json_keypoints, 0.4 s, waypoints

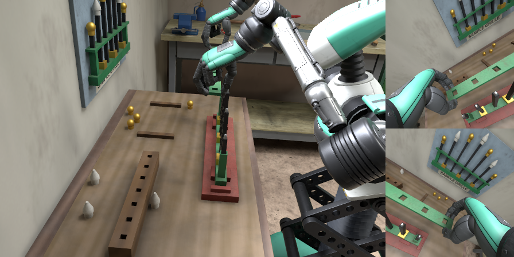R 494 -232 304, 1 12 -99, 100 0 1, 25, tips 14 25 124, 24 66 125, 6 66 125, -10 43 56, -22 41 51. L 489 160 304, 1 -13 -99, -100 -1 -1, 25, tips 15 -25 124, 24 -66 126, 6 -66 125, -10 -43 56, -22 -41 51. Base. Camera 497 935 615, 5 -88 -48, -100 -8 5
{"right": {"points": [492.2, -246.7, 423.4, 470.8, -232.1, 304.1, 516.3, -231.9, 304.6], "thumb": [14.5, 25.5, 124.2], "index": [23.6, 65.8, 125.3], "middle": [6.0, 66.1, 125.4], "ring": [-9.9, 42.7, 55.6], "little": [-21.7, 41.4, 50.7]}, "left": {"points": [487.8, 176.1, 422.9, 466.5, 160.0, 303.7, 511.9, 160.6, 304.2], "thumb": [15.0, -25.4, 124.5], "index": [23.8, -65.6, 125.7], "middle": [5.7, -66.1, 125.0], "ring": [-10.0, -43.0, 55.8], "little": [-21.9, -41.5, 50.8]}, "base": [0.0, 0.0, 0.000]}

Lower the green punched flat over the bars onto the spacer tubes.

{"right": {"points": [454.1, -215.6, 436.2, 439.2, -200.7, 317.1, 469.8, -200.4, 317.2], "thumb": [15.4, 37.7, 121.2], "index": [22.7, 58.8, 123.5], "middle": [5.5, 59.5, 123.1], "ring": [-10.1, 42.8, 55.5], "little": [-21.0, 40.6, 51.5]}, "left": {"points": [451.4, 208.3, 434.8, 436.7, 192.4, 315.8, 467.3, 192.7, 315.9], "thumb": [16.1, -38.4, 121.4], "index": [23.1, -56.5, 123.7], "middle": [6.3, -60.2, 123.1], "ring": [-10.4, -42.6, 55.8], "little": [-21.4, -41.2, 51.1]}, "base": [0.1, 0.0, 0.000]}
